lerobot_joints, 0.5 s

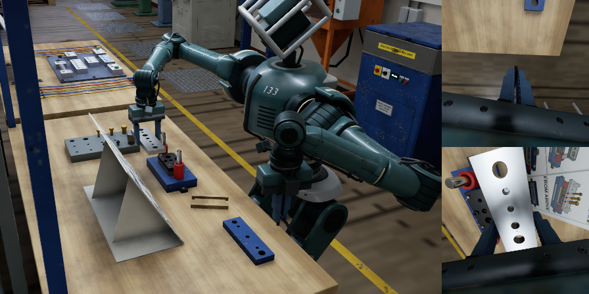R joints 111 61 -112 120 -83 82 -35, 389 -253 159, -1 0 -100, 100 2 -1, 58. L joints 139 96 -116 127 -79 111 -65, 287 399 240, -1 -1 -100, -99 16 0, 5. Torso joints 378. Base. Camera 789 1099 809, -40 -81 -43, -90 43 4
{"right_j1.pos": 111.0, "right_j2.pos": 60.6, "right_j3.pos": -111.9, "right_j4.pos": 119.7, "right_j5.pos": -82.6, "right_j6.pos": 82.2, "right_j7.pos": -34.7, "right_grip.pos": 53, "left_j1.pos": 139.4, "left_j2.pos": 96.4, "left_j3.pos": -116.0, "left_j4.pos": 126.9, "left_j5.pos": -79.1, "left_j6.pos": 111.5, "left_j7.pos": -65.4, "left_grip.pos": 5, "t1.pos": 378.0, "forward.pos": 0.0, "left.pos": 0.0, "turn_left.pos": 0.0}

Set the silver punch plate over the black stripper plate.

{"right_j1.pos": 112.6, "right_j2.pos": 68.2, "right_j3.pos": -111.0, "right_j4.pos": 133.6, "right_j5.pos": -83.8, "right_j6.pos": 84.8, "right_j7.pos": -27.7, "right_grip.pos": 44, "left_j1.pos": 139.4, "left_j2.pos": 96.6, "left_j3.pos": -116.0, "left_j4.pos": 127.0, "left_j5.pos": -79.2, "left_j6.pos": 111.5, "left_j7.pos": -65.5, "left_grip.pos": 0, "t1.pos": 378.5, "forward.pos": 0.0, "left.pos": 0.0, "turn_left.pos": 0.0}
